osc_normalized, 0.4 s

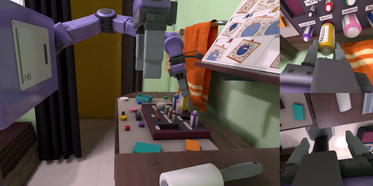R 390 -168 297, 0 0 -100, 0 -100 0, 94. L 629 199 158, 29 -15 -94, 45 89 -1, 40. Base. Camera 331 -499 333, 14 96 -25, 99 -14 4

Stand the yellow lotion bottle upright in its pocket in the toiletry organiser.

[0.000, 0.000, 0.000, 0.000, 0.000, 0.000, -1.00, 0.043, -0.014, -0.170, -0.003, 0.001, 0.023, 0.26, 0.000, 0.000, 0.000]
